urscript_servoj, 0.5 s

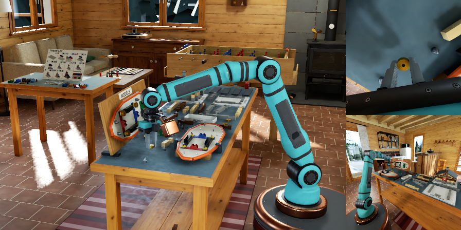R joints -5 20 86 0 74 -119, 850 73 47, 0 0 -100, -82 -57 -1, 25. Base. Camera 965 1904 735, -11 -95 -28, -99 12 0
servoj([-0.0912, 0.3524, 1.4961, 0.0039, 1.2842, -2.0854])
rq_move(196)
set_base([0.000, 0.000, 0.0000])

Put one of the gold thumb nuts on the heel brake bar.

servoj([-0.1160, 0.2265, 1.5574, -0.0020, 1.3500, -2.5673])
rq_move(255)
set_base([0.000, 0.000, -0.0001])
